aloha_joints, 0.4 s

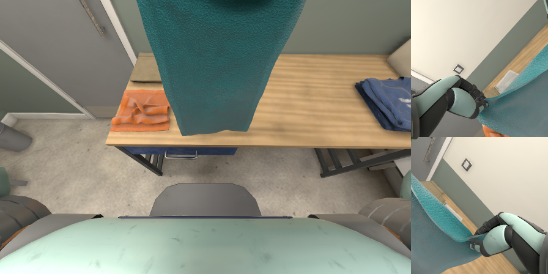R joints 107 62 -44 113 137 -139 125, 423 -136 1310, 10 0 -100, 100 0 10, 1, tips 14 31 104, 17 45 104, 5 45 104. L joints 116 54 -50 107 136 -139 128, 424 84 1328, 10 0 -100, -100 0 -10, 0, tips 17 -38 102, 19 -46 105, 7 -43 104. Torso joints 275. Base. Head 0 57. Camera 109 0 1383, 46 0 -89, 0 -100 0
[2.018, 0.949, -0.879, 1.862, 2.381, -2.425, 2.237, 0.00, 0.017, -0.038, 0.102, 0.019, -0.046, 0.105, 0.007, -0.043, 0.104, 1.873, 1.088, -0.769, 1.979, 2.384, -2.426, 2.182, 0.01, 0.014, 0.031, 0.104, 0.017, 0.045, 0.104, 0.005, 0.045, 0.104, 0.275, 0.000, 0.000, 0.000, 0.001, 1.000]

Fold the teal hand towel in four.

[2.021, 0.950, -0.877, 1.859, 2.384, -2.425, 2.232, 0.00, 0.018, -0.067, 0.082, 0.015, -0.021, 0.090, 0.005, -0.033, 0.098, 1.879, 1.089, -0.771, 1.977, 2.390, -2.426, 2.183, 0.00, 0.019, 0.070, 0.081, 0.016, 0.023, 0.091, 0.004, 0.034, 0.098, 0.275, 0.000, 0.000, 0.000, -0.002, 0.999]
